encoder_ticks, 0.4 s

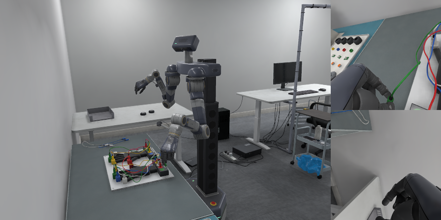R joints 94 42 -37 136 50 -105 -42, 322 -446 1075, 20 -61 -77, 95 31 0, 12, tips 15 28 124, 15 65 126, 6 44 74, -10 40 67, -21 39 60. L joints 75 23 -35 98 14 -79 14, 417 516 868, 10 -9 -99, -67 -74 0, 0, tips 14 -37 125, 16 -58 127, 6 -45 64, -11 -43 57, -21 -41 52. Torso joints 580. Base. Camera 773 1620 1451, -31 -92 -25, -94 33 -4
3115,2530,1629,3596,2614,855,1569,12,15,28,124,15,65,126,6,44,74,-10,40,67,-21,39,60,2907,2313,1652,3166,2208,1147,2208,0,14,-37,125,16,-58,127,6,-45,64,-11,-43,57,-21,-41,52,580,0,0,2048

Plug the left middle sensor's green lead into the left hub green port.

3115,2530,1629,3596,2614,855,1569,12,15,28,124,14,65,125,6,44,74,-10,40,66,-21,39,60,2959,2304,1720,3146,2461,1141,2088,0,16,-48,122,18,-47,124,6,-45,64,-11,-43,56,-21,-41,52,580,0,0,2048
